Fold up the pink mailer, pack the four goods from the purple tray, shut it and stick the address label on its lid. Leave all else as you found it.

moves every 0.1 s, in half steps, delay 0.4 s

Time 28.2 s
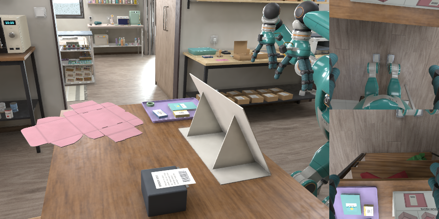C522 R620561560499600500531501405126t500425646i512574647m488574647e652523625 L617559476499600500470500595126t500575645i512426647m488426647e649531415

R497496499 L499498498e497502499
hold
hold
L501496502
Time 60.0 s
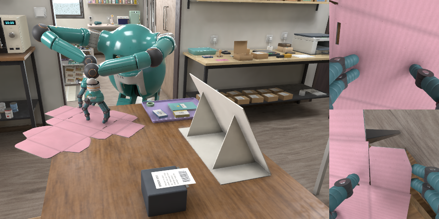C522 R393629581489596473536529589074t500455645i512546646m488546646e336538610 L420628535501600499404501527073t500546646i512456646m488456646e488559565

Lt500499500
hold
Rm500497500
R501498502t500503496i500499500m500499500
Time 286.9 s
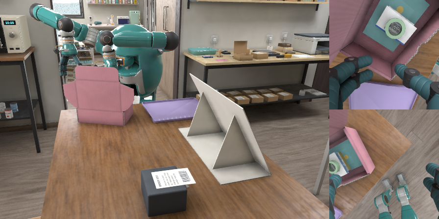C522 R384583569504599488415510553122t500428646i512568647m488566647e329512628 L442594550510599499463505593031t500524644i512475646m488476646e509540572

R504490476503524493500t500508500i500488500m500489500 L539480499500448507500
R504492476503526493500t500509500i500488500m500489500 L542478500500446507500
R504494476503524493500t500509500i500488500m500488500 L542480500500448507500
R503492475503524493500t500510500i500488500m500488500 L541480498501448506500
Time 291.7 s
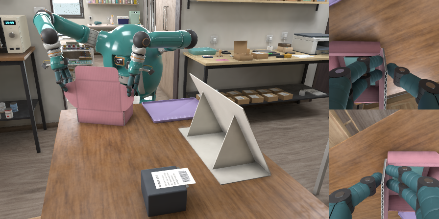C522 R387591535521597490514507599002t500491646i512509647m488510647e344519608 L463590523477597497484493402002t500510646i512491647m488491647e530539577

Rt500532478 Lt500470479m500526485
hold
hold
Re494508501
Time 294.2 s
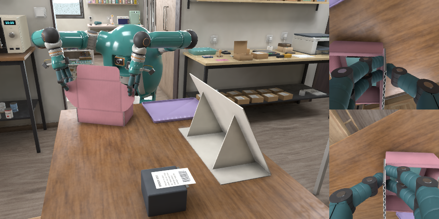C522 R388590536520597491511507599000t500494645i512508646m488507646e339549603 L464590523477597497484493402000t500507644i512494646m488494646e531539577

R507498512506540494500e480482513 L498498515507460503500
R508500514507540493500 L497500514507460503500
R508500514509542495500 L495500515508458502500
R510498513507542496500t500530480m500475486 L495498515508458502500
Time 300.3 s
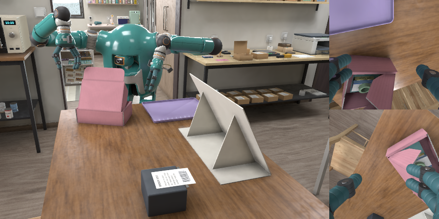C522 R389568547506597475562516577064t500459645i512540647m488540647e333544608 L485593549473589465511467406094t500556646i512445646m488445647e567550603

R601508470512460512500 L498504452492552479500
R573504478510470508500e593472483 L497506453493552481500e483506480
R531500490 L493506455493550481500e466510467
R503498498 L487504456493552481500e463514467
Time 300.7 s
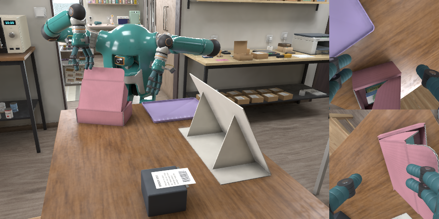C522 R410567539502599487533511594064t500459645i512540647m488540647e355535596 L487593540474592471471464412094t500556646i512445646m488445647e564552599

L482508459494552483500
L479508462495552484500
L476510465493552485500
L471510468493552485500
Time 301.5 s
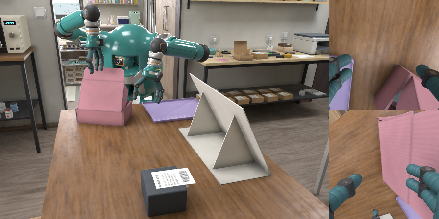C522 R422568535499600493516507598064t500459645i512540647m488540647e374531591 L482596523479596480413472460094t500556646i512445646m488445647e548556584

L459512476497552488500
L468510482496540490500
L486504492
hold
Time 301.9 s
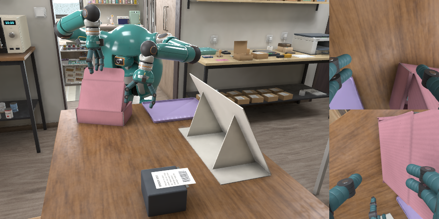C522 R422568535499600493516507598064t500459645i512540647m488540647e374531591 L473600516482597486402482504094t500556646i512445646m488445647e536557578

L502498499500500500500
L500500500
hold
hold
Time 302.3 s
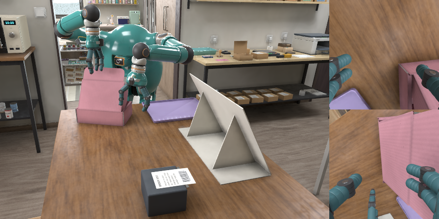C522 R422568535499600493516507598064t500459645i512540647m488540647e374531591 L467601513484598488404488527094t500556646i512445646m488445647e527557574

R503514531500498500500
R504532563
R504546575 L500500500
R507554576504500500500
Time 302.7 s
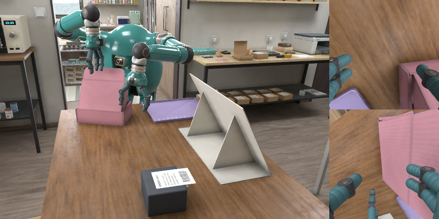C522 R422568535499600493516507598064t500459645i512540647m488540647e374531591 L467601513484598489404488527094t500556646i512445646m488445647e527557574

R508566570
R508572563504498500500 L494504501
R509578556506498499500 L458518507
R507578545506500499500i500502500m500501500 L420534514
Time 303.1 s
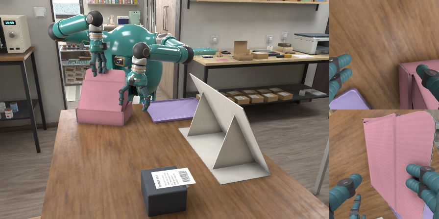C522 R423574546499600492515508599064t500459645i512540647m488540647e365534592 L468601513484598489404488527094t500556646i512445646m488445647e527557574

R505578535 L403542518500498500500
R504572526503500501500 L406540518
R503566520i500503500 L410536518
R503558512496500500500 L419532517
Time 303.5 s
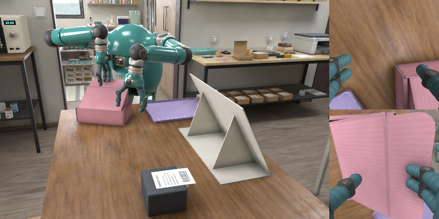C522 R425589560500600495515505599063t500459645i512539647m488539646e358542593 L464603514484598489404488527094t500556646i512445646m488445647e524558574

R501548509482500502500i500503500 L424530519
R500538504470500505500i500503500 L430528520
R498528501459502506500 L442522524
R499520498455502507500 L458516524
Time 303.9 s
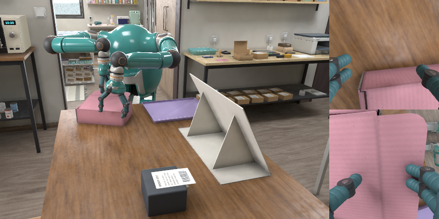C522 R426607567499600497515503599064t500459645i512539646m488540646e357551593 L441612518485598489404488526094t500556646i512445646m488445647e510562572

R499516494455500507500 L478510514
R497508492459500506500m500499500 L493504504
R499488503480500503500i500500501m500499501e506488499
R503466512503500498500e498472501
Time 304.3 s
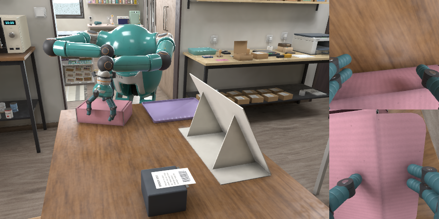C522 R426614567496596473515527595065t500459645i512541646m488541646e355554594 L427618523485598489404488526094t500556646i512445646m488445647e499565572

R503440512513500499500i500498500m500498501
R500422512518500498500m500499500
R503414520518500498500
R504422533517500497500
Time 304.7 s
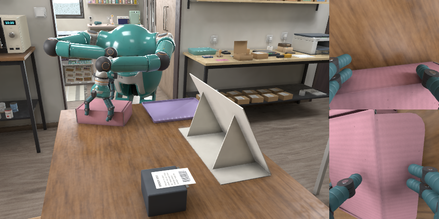C522 R426612567494589455513546588066t500459645i512543647m488541647e356554593 L425618524485598488404488525094t500556646i512445646m488445647e497565572

R508452559513500499500
R511480583
R516496594504500500500e520480495
R513498589504500500500e525482494 Lt500500499
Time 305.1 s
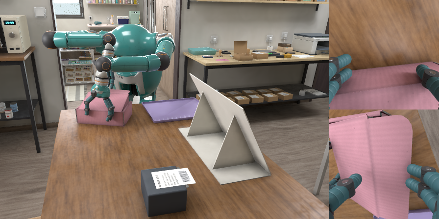C522 R427596572495594466514534593064t500459645i512540646m488539647e355545594 L425619524484598489404488525094t500556646i512445646m488445647e497565572

R508500554
R502500518503500501500
hold
hold
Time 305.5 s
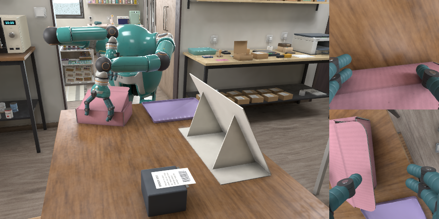C522 R429592590496596471514529595064t500459645i512540646m488539647e358540594 L425619524485598489404488526094t500556646i512445646m488445647e497565572

R503536505
R504570507
R501568494 Lt500501501
R496546479502498499500
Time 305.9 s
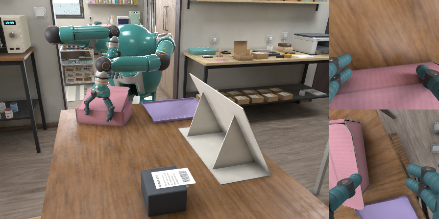C522 R430592594496596473514528595064t500459645i512540646m488539647e360538593 L425619524485598489404488526094t500556645i512445646m488445647e497565572

R495528465
R494516459502500499500
R495512458
R494514457497500499500
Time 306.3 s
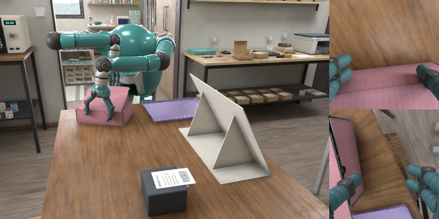C522 R430604594496596473514527595064t500459645i512540646m488539647e361546592 L425619524484598489404488526094t500556645i512445646m488445647e497565572

R494518452496500500500t500494501
R493520450494502501500t500492501
R492522453491502501500t500491501 Lt500499500
R494522457487500501500t500492500e498506501
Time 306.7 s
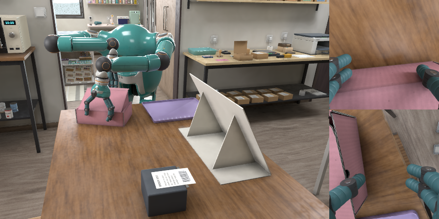C522 R429607587496597474513526596059t500464645i512540646m488539647e358549593 L426618523484598488404488525094t500557646i512445646m488445647e497565572

R495522458484500501500t500493500
R495520461484500501500t500494500 Lm500501500
R496514474489500502500
hold
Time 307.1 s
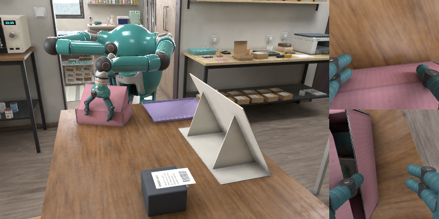C522 R428612576495595468513532594063t500460646i512540646m488539647e356552593 L426618523484598488404488525094t500556646i512445646m488445647e497565572

Lt500500499
Rt500498500
R500498504t500499500
R503490531500500500500 Lt500501500
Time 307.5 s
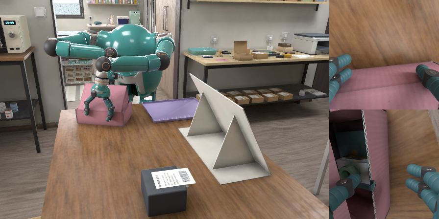C522 R427616569494591459513541590067t500457646i512540646m488539647e356554593 L426618524484598488404488525093t500556646i512445646m488445646e497565572

R508476559497500499500
R509456565t500500499
R509438556504500500500t500501500e514458496
R505416539512500500500e506440501
R502404518516500499500t500502500
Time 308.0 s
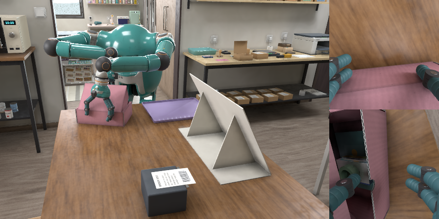C522 R427615572494591459513541590067t500457646i512540646m488539647e357554593 L426619524485598489404488525093t500556645i512445646m488445646e497565572

R497408480518500498500
R492420446518500498500
R489442422518500498500
R487462411517500497500
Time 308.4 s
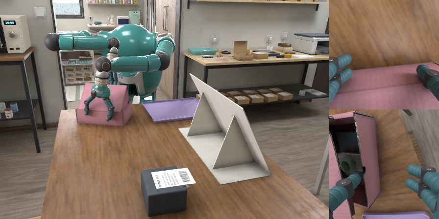C522 R429601584495592461513539591066t500457645i512540646m488540647e359545593 L425619524485598489404488526094t500556645i512445646m488445646e497565572

R488484404512500497500
R488506409509500499500 Lt500499501
R491524433506500499500
R495538461506500499500
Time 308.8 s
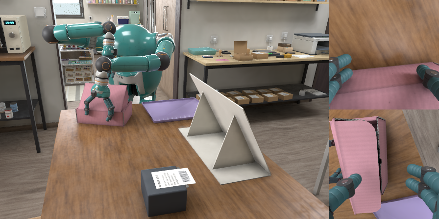C522 R427584574496596474514527595065t500458645i512540646m488540647e356538595 L425619524485598489404488526094t500556645i512445646m488445647e497565572

R499546491506500499500
R501548506504500500500
R500544500 Lt500500499
R499542487
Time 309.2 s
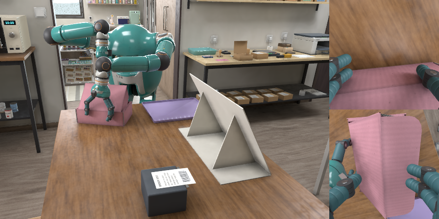C522 R425584557497598482514518597065t500458645i512540646m488540647e358540594 L425619524485598489404488526094t500556646i512445646m488445647e497565572

R498538478 Lt500501499
R497536476i500498500 Lm500499500
R497538483 Lt500501500
R499540494497500499500i500496501m500496500
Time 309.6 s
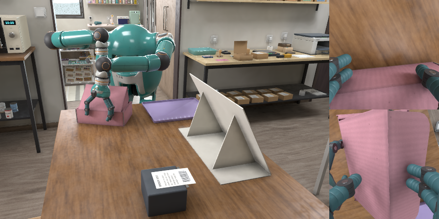C522 R425594555498599486514514598065t500458645i512541646m488540647e358546593 L425619524485598488404488526093t500555646i512445646m488445647e497565572

R499538503493502500500i500494501m500495500
R499534506491502501500
R499520503i500493500m500493500
Rt500502500i500497500m500497500
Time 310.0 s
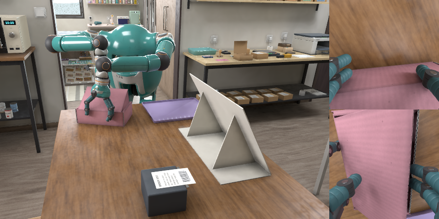C522 R424602552498599487514513598068t500458645i512544646m488543647e359550592 L426619524485598488404488526093t500556645i512445646m488445647e497565572

Rt500507500i500495500m500495500 Lt500501500
Ri500496500m500496500
R499502503498500501500
R501498516483500503500t500505500 Lt500501500m500501500
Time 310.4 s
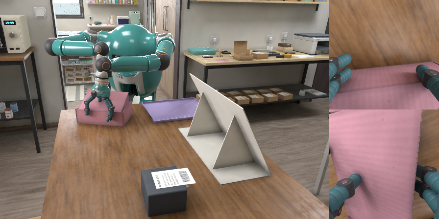C522 R424608553498599483514517598067t500458645i512542647m488542647e358553593 L426619524485598488404488526094t500556645i512445646m488445647e497565572

R503490531468500506500i500496499e485482507
R505484542465500505500t500506499i500494499m500494499
R505482546469500503500t500505499
R505498539480500503500t500495500i500501500m500501500
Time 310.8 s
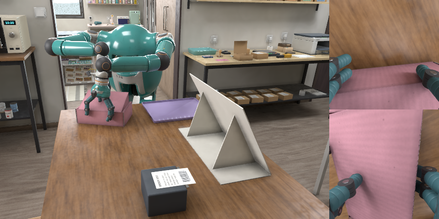C522 R424609553498598482514518597065t500460645i512542647m488542647e358553593 L426619524485598488404488526094t500556645i512445646m488445647e497565572

R505516527491500501500
R503524517
Rt500497500
hold
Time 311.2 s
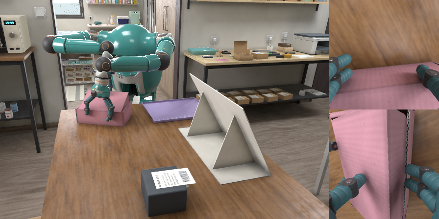C522 R425605560495591459513541590054t500466645i512537646m488537646e355550594 L425619524484598489404488526094t500556645i512445646m488445647e497565572

Rt500499501
R500504500500500500500
R500516504503500501500 L500502500m500500501
R500528507
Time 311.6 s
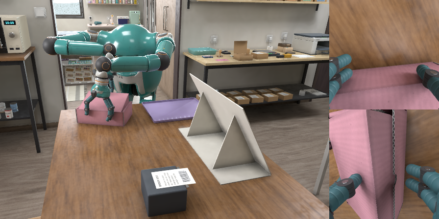C522 R426608564494589455513545588063t500459645i512539646m488539647e355552594 L425619524484598489404488526094t500556645i512445646m488445647e497565572

R500532507t500502500
R499532506 L501502502
R499532506t500503500 Lm500500499
R499528503
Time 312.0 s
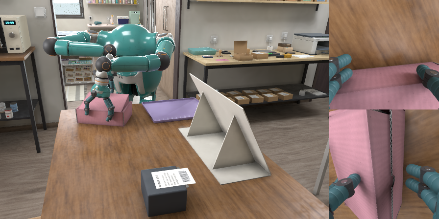C522 R426611565494590456512544589066t500457646i512539646m488539647e355553594 L425619524484598489404488526094t500556645i512445646m488445647e497565572

R501518502
Rt500504500 Lt500499501
hold
hold
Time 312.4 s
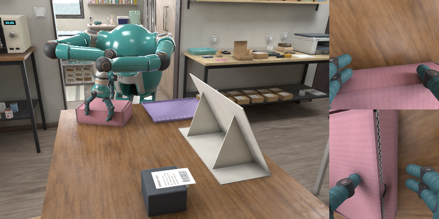C522 R426617566494590456512545589066t500457646i512539646m488539647e356557594 L426619524484598489404488526094t500557645i512445646m488445647e497565572

R500476500t500507500i500494500m500494500 L499488487t500494500i500507500m500506500
R498446501t500512500i500488500m500488500 L500470477t500488499i500513500m500512500
R497420502503498501500t500512500i500488500m500488500e494446501 L502440480i500513500m500513500
R491410508504492502500t500502500i500499500m500499500 L509416488498498501500t500492499i500513500m500512500
R474418519507478507500t500511498i500493499m500493499 L518406491499494506500t500495500i500512500m500512500
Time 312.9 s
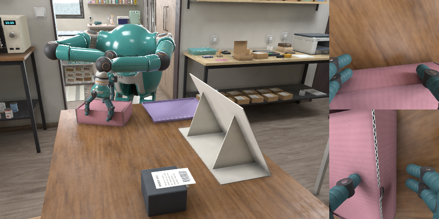C522 R426618566494589456512545589065t500457646i512539646m488539647e356558594 L426619524484598489404488526094t500556646i512445646m488445646e497565572

R453436531513462513500t500504500i500497500m500496500 L529408494499490510500t500496500i500512500m500512500
R445454536516454514500t500511497i500492498m500492498 L548420498500478519500t500494500i500512500m500512500
R442462539516452514500t500521493i500483496m500483496 L568426503498466527500t500489500i500511500m500512500
R443466537517452516500t500503500i500498500m500498500 L580432504498462532500t500488500i500505500m500505500
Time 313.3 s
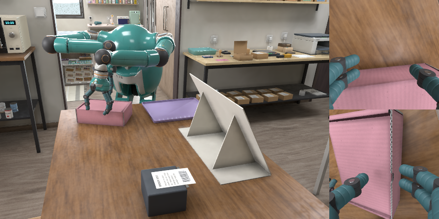C522 R425603567495590457510543590044t500469646i512529647m488529647e354549594 L426607520484598488404488525070t500545645i512459646m488458646e496559571

R443468537517452516500t500494503i500503502m500503502 L581434506499462533500t500488500i500505500m500505500
R442468539516450514500t500488504e450474552 L580436507499460533500t500499500i500501500m500501500
R440468540516450514500m500505501 L577434507499460533500t500488497i500512497m500512497
R443468540515450512500t500497500m500502500 L575434508498462534500t500497500i500501500m500502500
